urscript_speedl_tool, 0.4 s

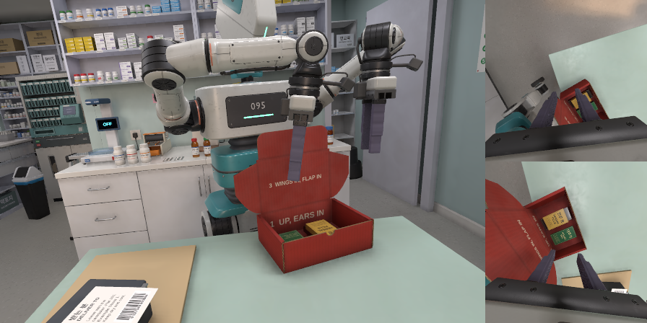R 103 178 578, -15 99 0, -23 -3 -97, 56. L 314 157 669, -6 100 -4, -9 -4 -100, 46. Base. Camera 1242, -2 24 97, 100 9 0

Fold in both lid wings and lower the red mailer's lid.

speedl(in_tool([-0.216, -0.009, -0.045, -0.08, 0.26, -1.17]), a=5) # right
rq_move(160) # right
speedl(in_tool([-0.072, -0.056, -0.033, 0.02, 0.10, -0.33]), a=5) # left
rq_move(163) # left
set_base([0.000, 0.000, 0.000])
